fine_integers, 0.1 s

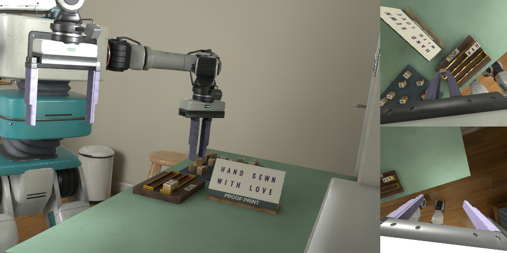R 417 -141 227, 0 0 -100, 0 -100 0, 128. L 395 313 97, 0 1 -100, -21 -98 -1, 21. Base. Camera 1331 -632 418, -71 68 -17, 68 73 11
41721,-14071,22726,31409,-8,-14,12800,39534,31312,9707,-31169,3318,-8,2080,0,0,0

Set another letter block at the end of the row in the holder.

41708,-14095,22721,31417,-9,-16,12800,40203,27780,9707,-30048,9230,-23,0,4,-3,-2
